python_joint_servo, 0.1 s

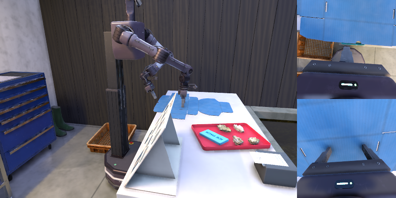R joints 64 -1 -101 53 -66 -14 -41, 472 22 815, 0 0 -100, 6 -100 0, 100. L joints 46 27 -118 116 -51 -84 -11, 220 75 832, 47 3 -88, 6 -100 0, 0. Torso joints 851. Base. Camera 653 -1456 1342, -29 90 -31, 95 30 -2
right.servo_j([1.112, -0.009, -1.761, 0.920, -1.146, -0.252, -0.708])
right.gripper.move(0.100)
left.servo_j([0.803, 0.464, -2.061, 2.028, -0.895, -1.462, -0.195])
left.gripper.move(0.000)
torso.move(0.851)
base.move(0.000, 0.000, 0.000)

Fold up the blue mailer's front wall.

right.servo_j([1.105, -0.012, -1.768, 0.906, -1.129, -0.251, -0.719])
left.servo_j([0.819, 0.455, -2.078, 2.018, -0.888, -1.447, -0.186])
